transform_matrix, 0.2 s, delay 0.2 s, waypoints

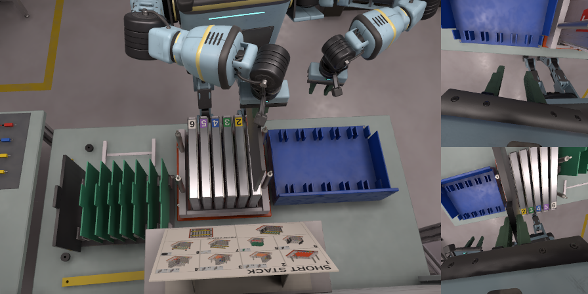R 448 -4 1300, -1 0 -100, -10 -99 0, 10. L 301 253 1100, 0 1 -100, -27 -96 -1, 39. Base. Camera 845 -177 2119, -36 7 -93, 16 99 1
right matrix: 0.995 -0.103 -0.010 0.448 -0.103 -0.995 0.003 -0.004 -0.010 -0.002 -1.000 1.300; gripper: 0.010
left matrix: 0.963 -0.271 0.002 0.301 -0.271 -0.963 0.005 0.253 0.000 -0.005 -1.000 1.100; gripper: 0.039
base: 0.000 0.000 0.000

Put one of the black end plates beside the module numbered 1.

right matrix: 0.995 -0.102 0.000 0.451 -0.102 -0.995 0.005 0.039 -0.001 -0.005 -1.000 1.286; gripper: 0.000
left matrix: 0.963 -0.271 0.002 0.299 -0.271 -0.963 0.005 0.252 0.001 -0.005 -1.000 1.100
